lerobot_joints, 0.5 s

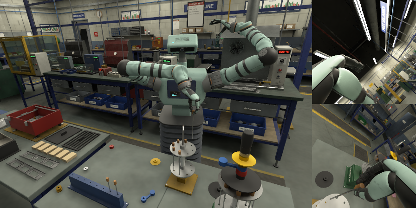R joints 114 41 -80 107 105 -70 73, 409 79 437, 0 0 -100, 71 70 0, 7, tips 12 29 105, 20 48 106, 6 49 105. L joints 117 71 27 119 152 -54 76, -152 209 791, -39 -78 -50, 25 43 -87, 81, tips 13 10 103, 18 -89 104, 3 -90 105. Torso joints 315. Base. Camera 1212 62 812, -90 -19 -39, -19 98 -4
{"right_j1.pos": 114.4, "right_j2.pos": 40.5, "right_j3.pos": -79.6, "right_j4.pos": 106.7, "right_j5.pos": 105.2, "right_j6.pos": -69.8, "right_j7.pos": 72.9, "right_grip.pos": 9, "right_thumb_x.pos": 12.5, "right_thumb_y.pos": 29.0, "right_thumb_z.pos": 104.7, "right_index_x.pos": 20.1, "right_index_y.pos": 47.9, "right_index_z.pos": 105.9, "right_middle_x.pos": 5.7, "right_middle_y.pos": 49.4, "right_middle_z.pos": 105.4, "left_j1.pos": 117.2, "left_j2.pos": 70.7, "left_j3.pos": 26.7, "left_j4.pos": 119.5, "left_j5.pos": 151.9, "left_j6.pos": -53.6, "left_j7.pos": 76.2, "left_grip.pos": 100, "left_thumb_x.pos": 12.8, "left_thumb_y.pos": 10.3, "left_thumb_z.pos": 103.3, "left_index_x.pos": 17.8, "left_index_y.pos": -89.0, "left_index_z.pos": 104.3, "left_middle_x.pos": 3.4, "left_middle_y.pos": -89.5, "left_middle_z.pos": 105.2, "t1.pos": 314.8, "forward.pos": 0.0, "left.pos": 0.0, "turn_left.pos": 0.0}

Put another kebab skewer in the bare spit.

{"right_j1.pos": 111.1, "right_j2.pos": 40.2, "right_j3.pos": -81.7, "right_j4.pos": 110.1, "right_j5.pos": 97.3, "right_j6.pos": -67.6, "right_j7.pos": 76.4, "right_grip.pos": 0, "right_thumb_x.pos": 12.7, "right_thumb_y.pos": 33.0, "right_thumb_z.pos": 103.7, "right_index_x.pos": 20.0, "right_index_y.pos": 45.8, "right_index_z.pos": 105.6, "right_middle_x.pos": 5.6, "right_middle_y.pos": 48.3, "right_middle_z.pos": 105.1, "left_j1.pos": 117.2, "left_j2.pos": 70.7, "left_j3.pos": 26.7, "left_j4.pos": 119.5, "left_j5.pos": 151.9, "left_j6.pos": -53.6, "left_j7.pos": 76.2, "left_grip.pos": 100, "left_thumb_x.pos": 12.7, "left_thumb_y.pos": 10.3, "left_thumb_z.pos": 103.3, "left_index_x.pos": 17.8, "left_index_y.pos": -89.0, "left_index_z.pos": 104.3, "left_middle_x.pos": 3.4, "left_middle_y.pos": -89.5, "left_middle_z.pos": 105.2, "t1.pos": 314.8, "forward.pos": 0.0, "left.pos": 0.0, "turn_left.pos": 0.0}
